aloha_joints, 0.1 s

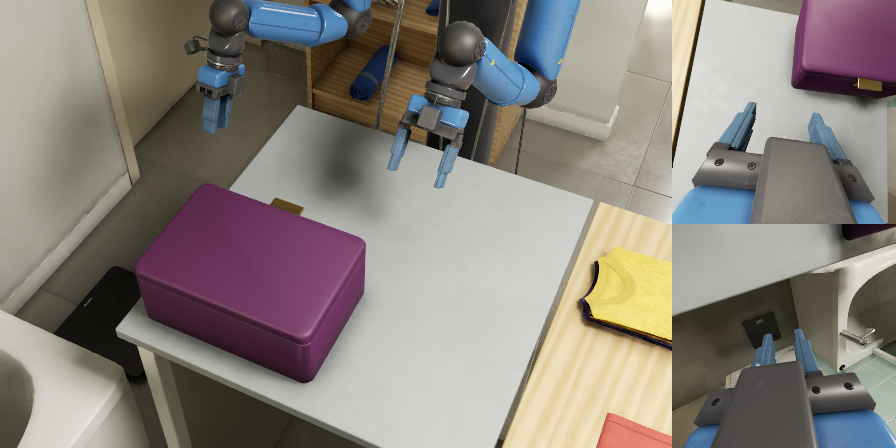R joints 21 -6 126 8 -99 -109, 436 -323 92, 37 0 -93, 93 0 37, 30. L joints -17 -1 139 -10 -101 12, 473 137 210, 61 0 -79, 1 -100 1, 76. Torso joints 655. Base. Camera 1448 541 1225, -58 -34 -74, -50 87 0
[-0.294, -0.024, 2.433, -0.180, -1.770, 0.207, 0.81, 0.375, -0.105, 2.194, 0.139, -1.730, -1.897, 0.31, 0.655, 0.000, 0.000, 0.000]

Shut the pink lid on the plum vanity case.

done
